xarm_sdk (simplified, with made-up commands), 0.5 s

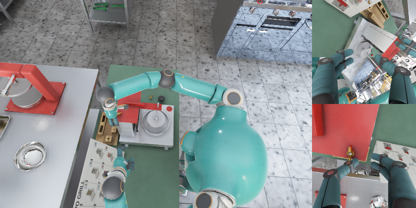R 559 0 327, -1 0 -100, -50 86 1, 28, tips 0 -21 145, 12 25 146, -12 24 146. L 421 150 335, 14 -62 -77, 63 -54 55, 51, tips 0 34 146, 12 -33 147, -12 -33 147. Base. Camera 273 290 1174, 12 -47 -88, -94 -34 5
right.set_servo_cartesian([558.8, 0.0, 326.6, 179.6, -0.4, -149.8])
right.set_gripper_position(191)
right.move_thumb(0.0, -20.9, 144.6)
right.move_index(11.5, 24.7, 146.4)
right.move_middle(-11.5, 24.3, 146.4)
left.set_servo_cartesian([420.9, 150.4, 335.2, 144.2, 18.7, 36.5])
left.set_gripper_position(340)
left.move_thumb(0.0, 34.4, 145.5)
left.move_index(11.5, -33.4, 147.0)
left.move_middle(-11.5, -32.9, 146.6)
base.move(0.0, 0.0, 0.0)

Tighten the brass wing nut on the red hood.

right.set_servo_cartesian([545.3, -31.8, 325.8, 179.6, -0.3, -149.8])
right.set_gripper_position(234)
right.move_thumb(0.0, -27.8, 145.3)
right.move_index(11.5, 24.6, 146.5)
right.move_middle(-11.5, 25.1, 146.3)
left.set_servo_cartesian([421.0, 150.0, 335.2, 144.3, 18.7, 36.5])
left.set_gripper_position(338)
left.move_thumb(0.0, 34.2, 145.5)
left.move_index(11.5, -34.0, 147.0)
left.move_middle(-11.5, -32.6, 146.6)
base.move(-0.1, -0.1, 0.0)
